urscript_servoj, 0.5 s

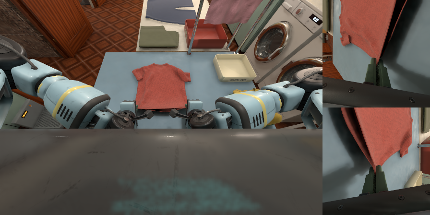R joints 101 34 -114 139 16 -97 23, 400 -125 861, 71 1 -71, 71 0 71, 3. L joints 115 26 -128 140 21 -92 38, 395 121 861, 71 -2 -71, -71 -1 -71, 3. Torso joints 428. Base. Head 0 63. Camera 166 0 1317, 45 0 -89, 0 -100 0
servoj([1.7570, 0.5867, -1.9941, 2.4346, 0.2827, -1.6888, 0.4005]) # right
rq_move(249) # right
servoj([2.0034, 0.4479, -2.2401, 2.4446, 0.3700, -1.6028, 0.6703]) # left
rq_move(248) # left
set_torso([0.428])
set_base([0.000, 0.000, 0.0000])
set_head([-0.0007, 1.1007])

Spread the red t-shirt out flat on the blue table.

servoj([1.6596, 0.5538, -2.0772, 2.4269, 0.1519, -1.7365, 0.4575]) # right
rq_move(255) # right
servoj([1.8824, 0.4017, -2.3020, 2.4354, 0.2557, -1.6817, 0.7311]) # left
rq_move(244) # left
